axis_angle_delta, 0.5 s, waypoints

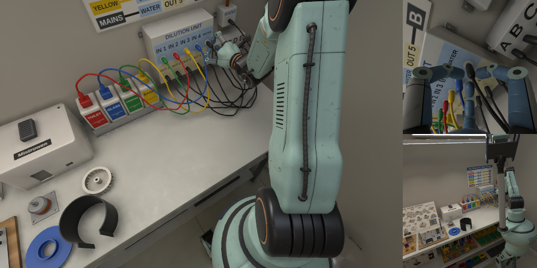R 613 -241 221, 99 1 -17, -17 3 -99, 21, tips 0 -18 131, 17 9 132, -16 9 132. Base. Head -32 58. Camera 28 174 695, 45 -28 -85, -53 -85 0

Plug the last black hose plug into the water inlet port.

position: -0.6 0.0 -0.1; rotation: -0.33 -0.93 -0.13 5.7; gripper: 2.2; thumb: 0.0 0.0 0.0; index: 0.0 0.0 0.1; middle: 0.0 0.1 0.0
base: 0.0 0.0 0.0
